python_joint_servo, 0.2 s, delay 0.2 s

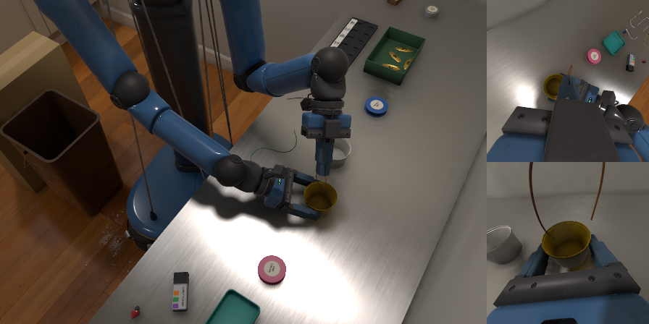R joints -50 28 55 59 -31 113, 453 381 28, 19 91 -37, 98 -20 1, 76. L joints 39 1 135 29 -103 -17, 452 384 159, 65 -7 -75, 7 -98 16, 1. Torso joints 685. Camera 984 218 968, -57 -1 -82, 4 100 -3
right.servo_j([-0.873, 0.492, 0.953, 1.030, -0.535, 1.980])
right.gripper.move(0.076)
left.servo_j([0.683, 0.017, 2.350, 0.499, -1.790, -0.294])
left.gripper.move(0.001)
torso.move(0.685)

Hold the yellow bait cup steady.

right.servo_j([-0.873, 0.493, 0.951, 1.031, -0.535, 1.979])
right.gripper.move(0.074)
left.servo_j([0.770, -0.047, 2.346, 0.540, -1.762, -0.384])
left.gripper.move(0.000)
